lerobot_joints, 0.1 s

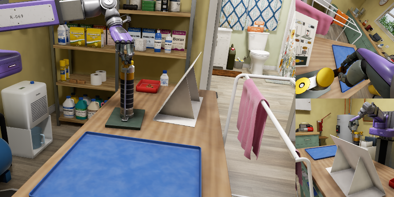R joints -25 99 61 -33 -83 67, 630 163 285, 0 1 -100, 74 -67 -1, 20, tips 15 30 121, 23 65 122, 6 65 123, -8 29 65, -17 31 57. Torso joints 705. Base. Camera 908 -838 503, -17 92 -34, 98 19 5
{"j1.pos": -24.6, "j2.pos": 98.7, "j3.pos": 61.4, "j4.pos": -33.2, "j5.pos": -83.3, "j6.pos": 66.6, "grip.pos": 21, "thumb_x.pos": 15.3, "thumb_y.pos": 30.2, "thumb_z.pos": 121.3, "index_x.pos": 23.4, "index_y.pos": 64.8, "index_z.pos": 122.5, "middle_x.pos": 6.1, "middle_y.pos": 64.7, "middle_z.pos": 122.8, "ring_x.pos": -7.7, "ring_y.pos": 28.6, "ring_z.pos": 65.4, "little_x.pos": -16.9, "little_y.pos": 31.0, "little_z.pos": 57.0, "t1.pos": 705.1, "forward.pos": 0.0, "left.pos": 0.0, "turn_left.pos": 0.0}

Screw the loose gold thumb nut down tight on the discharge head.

{"j1.pos": -26.2, "j2.pos": 97.9, "j3.pos": 115.5, "j4.pos": -37.2, "j5.pos": -100.6, "j6.pos": 90.9, "grip.pos": 5, "thumb_x.pos": 16.3, "thumb_y.pos": 43.0, "thumb_z.pos": 117.1, "index_x.pos": 22.4, "index_y.pos": 58.4, "index_z.pos": 121.2, "middle_x.pos": 6.1, "middle_y.pos": 57.3, "middle_z.pos": 119.9, "ring_x.pos": -7.7, "ring_y.pos": 28.5, "ring_z.pos": 62.8, "little_x.pos": -16.4, "little_y.pos": 30.7, "little_z.pos": 57.9, "t1.pos": 705.2, "forward.pos": 0.0, "left.pos": 0.0, "turn_left.pos": 0.0}
